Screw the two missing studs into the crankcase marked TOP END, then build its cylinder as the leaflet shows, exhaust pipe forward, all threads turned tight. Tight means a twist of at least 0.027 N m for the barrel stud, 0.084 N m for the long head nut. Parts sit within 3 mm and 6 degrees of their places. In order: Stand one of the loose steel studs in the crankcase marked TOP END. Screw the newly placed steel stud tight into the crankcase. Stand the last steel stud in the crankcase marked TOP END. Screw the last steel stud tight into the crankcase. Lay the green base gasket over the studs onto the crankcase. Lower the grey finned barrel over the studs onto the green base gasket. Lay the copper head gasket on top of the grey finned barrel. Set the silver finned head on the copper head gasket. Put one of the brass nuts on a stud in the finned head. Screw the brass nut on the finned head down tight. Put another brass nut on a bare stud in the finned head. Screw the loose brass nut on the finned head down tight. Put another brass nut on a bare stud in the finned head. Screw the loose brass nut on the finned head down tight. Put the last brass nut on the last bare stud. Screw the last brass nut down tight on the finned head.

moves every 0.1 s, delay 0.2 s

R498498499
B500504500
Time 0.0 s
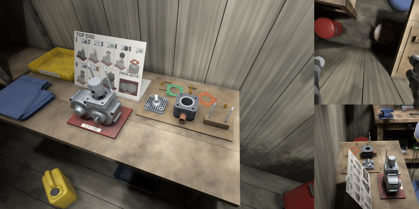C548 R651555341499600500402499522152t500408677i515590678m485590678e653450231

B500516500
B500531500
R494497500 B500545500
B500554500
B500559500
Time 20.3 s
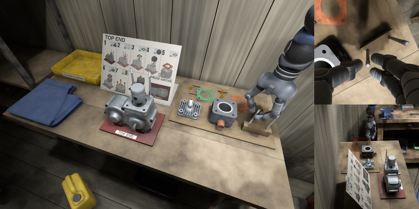C548 R597616347500600500558500419011t500482677i515516678m485516678e671492276

Rt500505500i500494500m500494500
Rt500505500i500494500m500494500
Rt500503499i500498499m500498499
Rt500506497i500495497m500497498
R499499499t500510494i500491495m500495496
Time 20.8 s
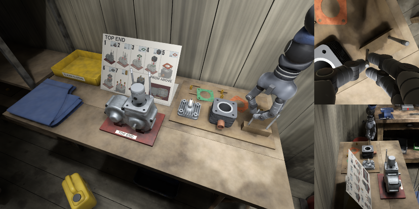C548 R597616347500600500558500419000t500488677i515511679m485508678e671492276

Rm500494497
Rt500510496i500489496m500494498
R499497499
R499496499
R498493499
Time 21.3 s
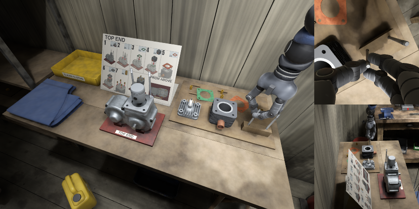C548 R598616347500600500558500419000t500491676i515511678m485504676e671492276

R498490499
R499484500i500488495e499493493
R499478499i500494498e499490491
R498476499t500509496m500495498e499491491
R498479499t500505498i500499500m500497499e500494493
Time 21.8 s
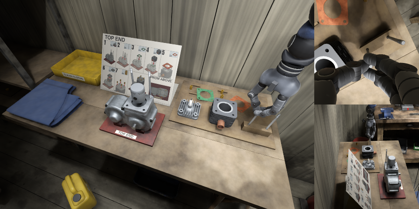C548 R598611347500600500558500419000t500493675i515503675m485504676e670490274

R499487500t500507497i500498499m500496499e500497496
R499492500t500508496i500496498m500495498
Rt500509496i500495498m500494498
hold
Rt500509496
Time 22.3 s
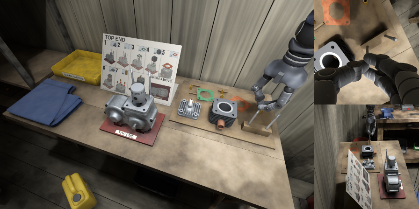C548 R597604347500600500558500419000t500493675i515503676m485505677e669486272

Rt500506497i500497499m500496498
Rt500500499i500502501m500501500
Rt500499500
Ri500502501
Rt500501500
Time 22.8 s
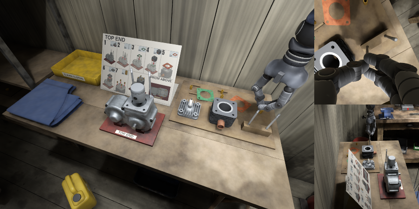C548 R597604347500600500558500419000t500493676i515504677m485505677e669486272

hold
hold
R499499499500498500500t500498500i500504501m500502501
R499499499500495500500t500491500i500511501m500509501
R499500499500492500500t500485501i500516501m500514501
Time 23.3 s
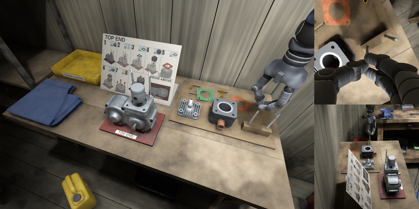C548 R597604347500600500558500419000t500492676i515505677m485506677e669486272

R499500499500490500500t500486501i500514501m500514501
R499501498500490500500i500509500
R499501498500492500500t500497500
R499501499500494500500
R499502499
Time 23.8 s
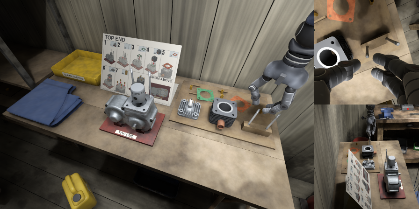C548 R598605347500600500570500428021t500477677i515521678m485521678e670486272

R498502499500498500500
hold
hold
hold
R499507499501501500500
R499515500e503509504
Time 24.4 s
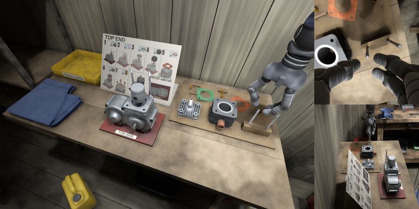C548 R598606346500600499573500432022t500477677i515522678m485522679e670487272

R500519500e501508506
R499515500e502508505
R499510499
R499506499
R499504498
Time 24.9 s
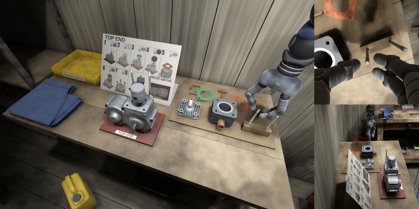C548 R598613347500600500573500431022t500477677i515522678m485522679e670490274

R498502499
hold
hold
R499499499t500504500i500496500m500495500
Rt500505500i500495500m500494500
